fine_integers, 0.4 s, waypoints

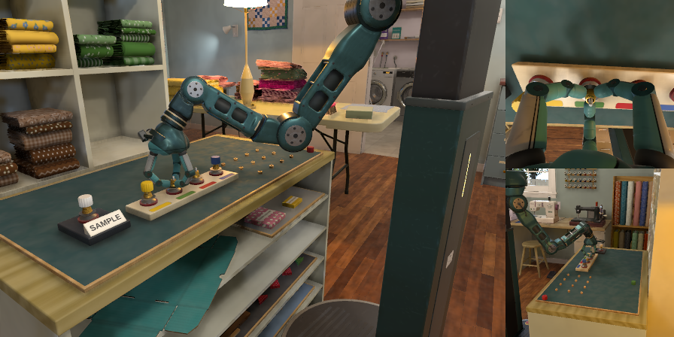R 377 390 824, 0 0 -100, -30 -95 0, 15, tips 0 -15 136, 14 8 136, -14 8 136. Base. Camera -337 844 1145, 66 -68 -32, -72 -69 -1
37705,39036,82426,-31029,4805,57,1510,0,-1450,13598,1437,830,13628,-1426,823,13601,0,0,0

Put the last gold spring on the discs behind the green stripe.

37698,39020,82380,-31018,5015,36,2473,0,-2124,13608,1788,1059,13637,-1775,1051,13610,-19,0,-6
